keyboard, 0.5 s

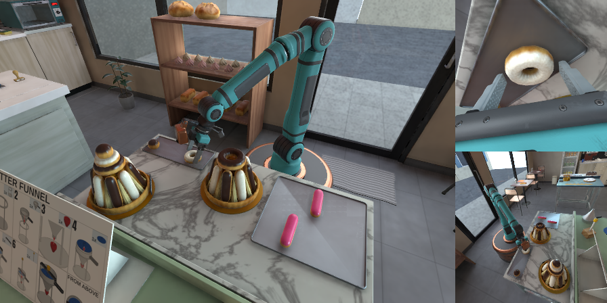R -157 636 787, -40 90 -16, 38 0 -92, 88. Camera 1444, 0 62 78, 100 0 0

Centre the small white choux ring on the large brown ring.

> f1 x24
